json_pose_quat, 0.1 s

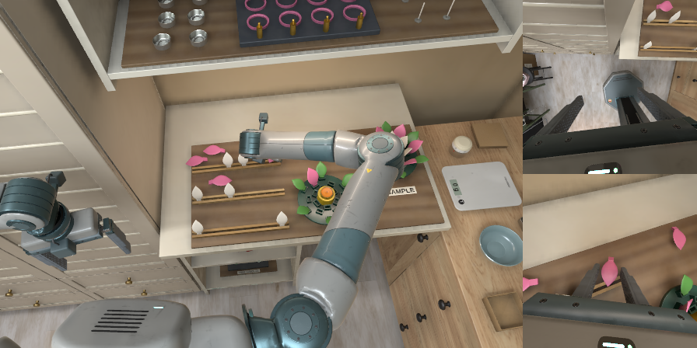R 672 -354 42, 40 -32 -86, -62 -78 1, 50. L 344 140 322, 0 0 -100, 0 -100 0, 128. Base. Camera -17 -174 1120, 50 -10 -86, -26 -97 -4
{"right": {"position": [0.672, -0.354, 0.042], "rotation": [0.090, 0.910, -0.318, 0.249], "gripper": 0.050}, "left": {"position": [0.344, 0.140, 0.322], "rotation": [0.000, -1.000, 0.000, 0.001], "gripper": 0.128}, "base": [0.000, 0.000, 0.000]}

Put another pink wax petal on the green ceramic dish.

{"right": {"position": [0.676, -0.357, 0.034], "rotation": [0.090, 0.910, -0.317, 0.250]}}
